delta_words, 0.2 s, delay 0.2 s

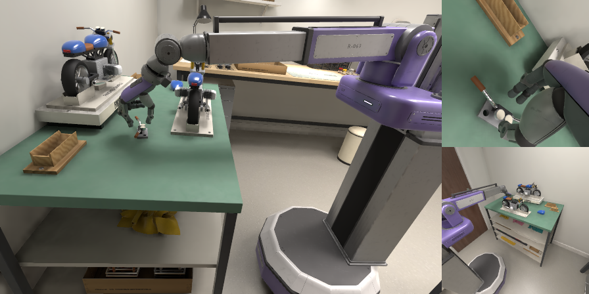R -219 292 651, 8 98 17, -97 12 -23, 36, tips 15 22 122, 24 73 123, 6 73 123, -8 31 78, -18 32 70. Base. Camera 1201, 5 48 88, 99 -11 0

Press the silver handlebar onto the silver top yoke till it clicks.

R right 5 up 7 near 4 tipnear 1 cw 15 tipleft 3 open 19t500490500i500509500m500509500r500500500l500500501 B500500500
